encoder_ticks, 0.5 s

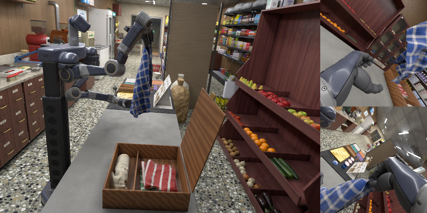R joints 17 107 -11 42 95 -111 -55, 515 -107 647, 23 47 -85, -22 88 43, 0, tips 15 37 125, 21 49 125, 4 47 126, -12 47 122, -27 51 109. L joints 75 -46 -40 110 65 -69 -21, 421 22 184, 35 -93 -9, -94 -35 -4, 70, tips 14 -4 124, 21 -89 126, 4 -89 125, -12 -90 122, -28 -91 108. Torso joints 630. Base. Camera 590 -1517 745, 3 94 -33, 100 0 8
2239,3262,1928,2526,3133,782,1423,0,15,37,125,21,49,125,4,47,126,-12,47,122,-27,51,109,2905,1530,1594,3299,2785,1264,1807,70,14,-4,124,21,-89,126,4,-89,125,-12,-90,122,-28,-91,108,630,0,0,2048

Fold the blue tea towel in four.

2239,3262,1928,2526,3133,782,1423,0,17,59,116,20,37,121,5,41,123,-12,48,122,-27,52,109,2898,1414,1618,3258,2875,1322,1546,70,15,-4,124,21,-89,126,4,-89,126,-12,-90,122,-28,-91,108,630,0,0,2048
